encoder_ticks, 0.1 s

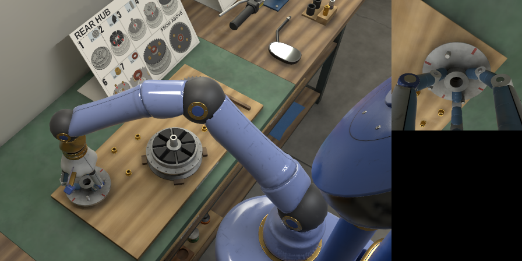R joints -6 45 29 77 -23 64 34, 566 224 56, 0 0 -100, 100 7 0, 36, tips 0 -27 146, 22 13 146, -22 13 146. Torso joints 466. Camera -63 538 1157, 37 -46 -80, -77 -63 0
1980,2563,2382,2921,1791,2775,2433,36,0,-27,146,22,13,146,-22,13,146,466

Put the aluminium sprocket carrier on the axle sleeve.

2016,2526,2408,2952,1792,2786,2425,21,0,-12,140,4,2,137,-5,2,137,467
